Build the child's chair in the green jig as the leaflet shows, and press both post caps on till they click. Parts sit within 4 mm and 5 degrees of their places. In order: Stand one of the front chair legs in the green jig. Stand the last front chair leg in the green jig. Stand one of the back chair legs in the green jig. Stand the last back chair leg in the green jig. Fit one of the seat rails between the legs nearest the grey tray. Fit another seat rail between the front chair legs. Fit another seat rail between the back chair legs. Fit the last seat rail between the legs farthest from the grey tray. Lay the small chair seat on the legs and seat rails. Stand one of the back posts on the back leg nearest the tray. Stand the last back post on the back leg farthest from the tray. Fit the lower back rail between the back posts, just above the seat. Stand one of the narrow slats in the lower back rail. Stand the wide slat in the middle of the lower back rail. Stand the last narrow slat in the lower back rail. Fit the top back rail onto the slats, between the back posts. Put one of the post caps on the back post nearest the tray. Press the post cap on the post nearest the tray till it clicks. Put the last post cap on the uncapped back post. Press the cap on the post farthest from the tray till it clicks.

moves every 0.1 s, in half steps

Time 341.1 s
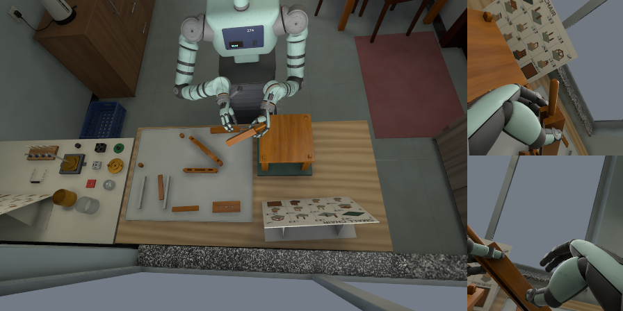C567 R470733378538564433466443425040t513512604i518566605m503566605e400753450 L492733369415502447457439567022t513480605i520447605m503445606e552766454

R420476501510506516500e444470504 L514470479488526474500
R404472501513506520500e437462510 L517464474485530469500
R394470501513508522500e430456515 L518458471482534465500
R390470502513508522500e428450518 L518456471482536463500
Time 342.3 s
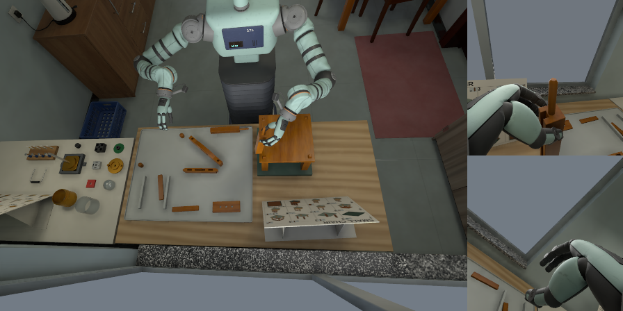C567 R401717377494587452478452415040t513512604i518566605m503566605e360718469 L502713351422562500495494600022t514481605i520447605m503446605e575724422

R402472499513508520500 L508510488490516484500
R416474500510508518500 L505520495
R433480502507506515500 L504522501500502498500
R451484503505504511500 L503512503500500498500
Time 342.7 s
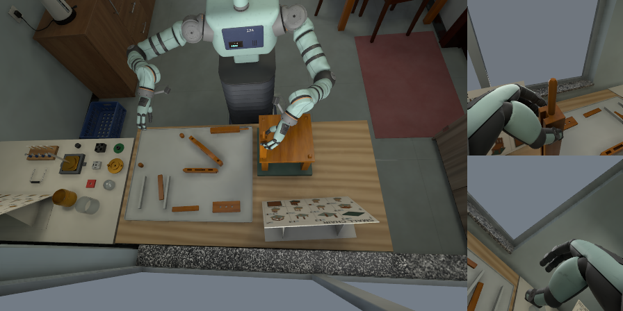C567 R378712377478589461481457412040t513512604i518566605m503566605e356708475 L503716349429571504505500600022t514481605i520447605m503446605e574724422

R468488503504504507500
R486492503
R497496503 L502498502
hold
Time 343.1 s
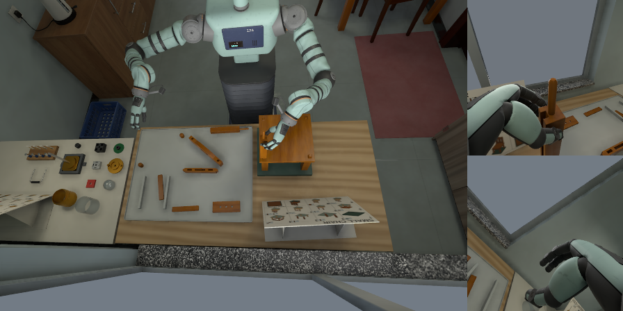C567 R374711377475589463480458411040t513512604i518566605m503566605e356707476 L503717349430571503505500600022t514481605i520447605m503446605e574725422

R502496502
hold
Li497522490m501513494
R505496503
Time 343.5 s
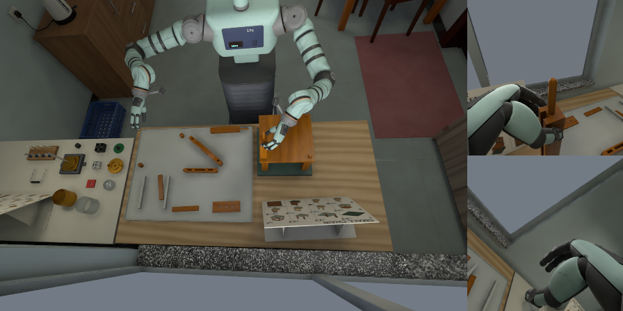C567 R374711377475589463480458411040t513512604i518566605m503566605e356707476 L503717349430571503505500600022t514481605i520447605m504446605e574725422

L503494503i499521491
Lt502467486i504517494m500510495
L502496502t500466486i502518493m500510496
Lt500467487i495522490
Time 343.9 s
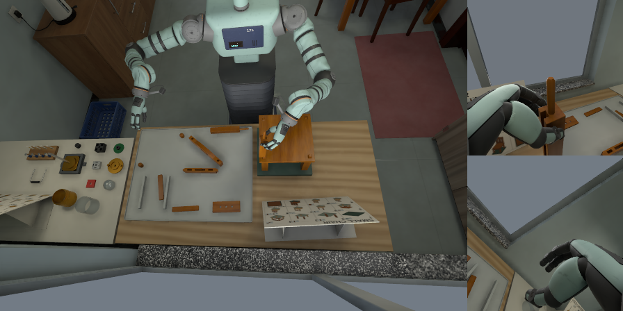C567 R374711377475589463480458412040t513512604i518566605m503566605e356707476 L503717349430571503505500600022t516481605i519446605m504447605e574724422

Li498521491
L502498502500502500500
L504500501500504498500
R503498503 L504502499498506498500i492523489m500513494
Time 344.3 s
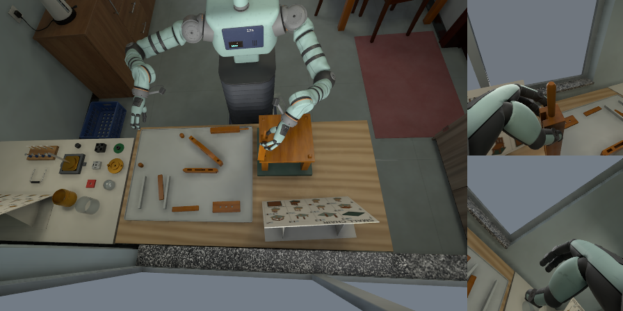C567 R374711377475589463480458412040t513512604i518566605m503566605e356707476 L503717349430571505507500600022t512482605i526449605m505445606e574724422

L502502500498508498500
L502502500499508496500t507466486
L504502499499506496500i497519491
L502502500498504498500i499518492
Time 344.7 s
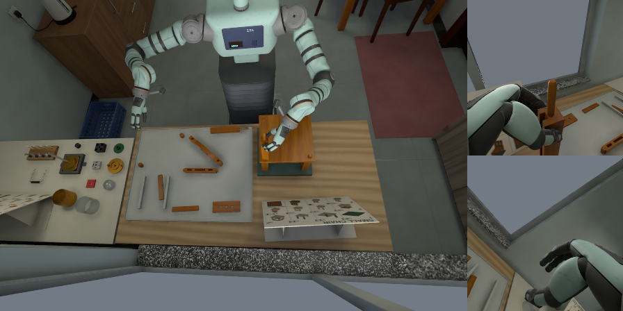C567 R374711377475589463480458412040t513512604i518566605m503566605e356707476 L504718348432573508512501599022t513482605i517448605m504447605e574724421

L502504502
L503506503
L503506503
L502508502
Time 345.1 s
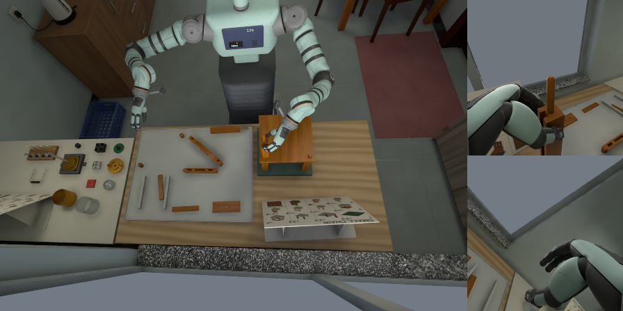C567 R374711377475589463480458412040t513512604i518566605m503566605e356707476 L504720348432573507513502599022t516481604i517446605m504447605e574725422

L502498502500500500500t501467487m500510496
hold
hold
hold
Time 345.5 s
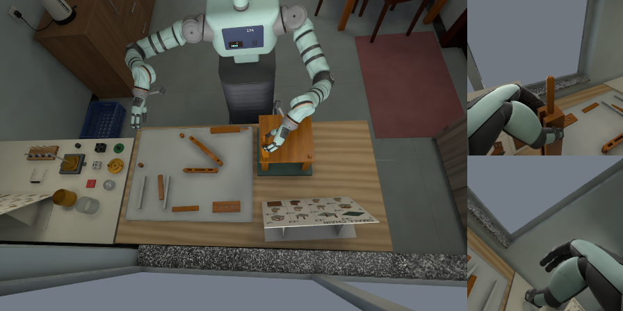C567 R374711377475589463480458411040t513512604i518566605m503566605e356707475 L504720348432573507513502599022t516481604i517446605m504447605e574725422

hold
hold
Lt500467487
L500498502500502500500
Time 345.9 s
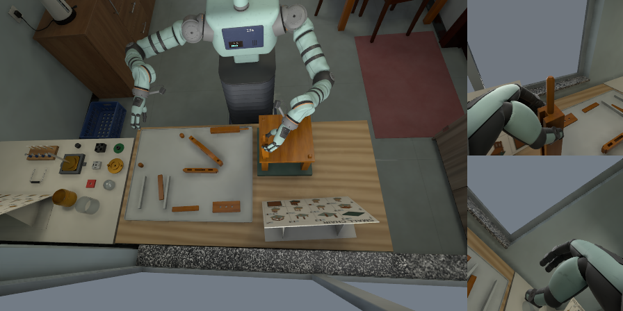C567 R374711377475589463480458412040t513512604i518566605m503566605e356707476 L504720348432573507513502599022t515481604i517446605m504447605e574725422

L500496502497504503500
L500494502493504504500
L499494504493504504500
L499498504497504503500
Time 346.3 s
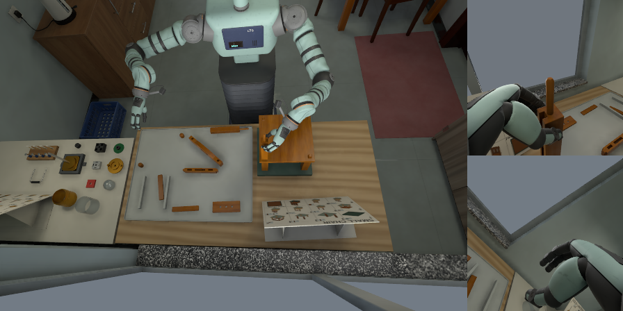C567 R374711377475589463480458411040t513512604i518566605m503566605e356707476 L503719348431572507516506599022t513481604i517446605m504447605e573726422

L501502504498502502500
L503506503
L502510502
L502496502t500468487m500512495
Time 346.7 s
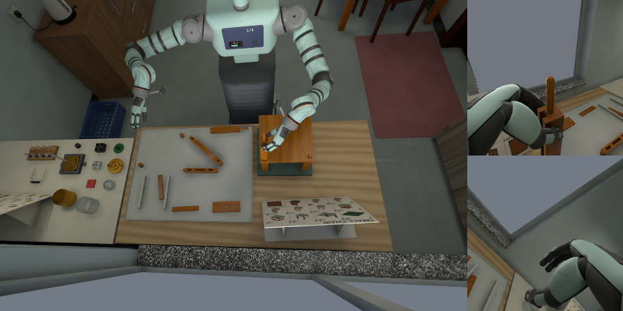C567 R374711377475589463480458412040t513512604i518566605m503566605e356707476 L503720348430571507517507598022t514481604i517446605m505447605e573727423

hold
L502498500
hold
hold
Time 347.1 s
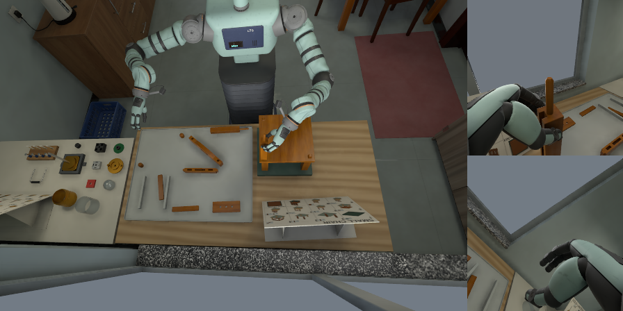C567 R374711377475589463480458411040t513512604i518566605m503566605e356707475 L503719348430571507517507598022t513481604i517446605m505446605e573726422

hold
L502494502
L502490502
L502490502
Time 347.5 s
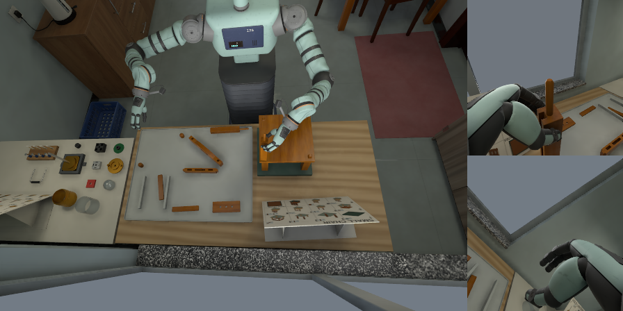C567 R374711377475589463480458412040t513512604i518566605m503566605e356707476 L503719348430571507517506598022t511480604i517446605m505446605e573726422

hold
hold
hold
L501494504502496500500
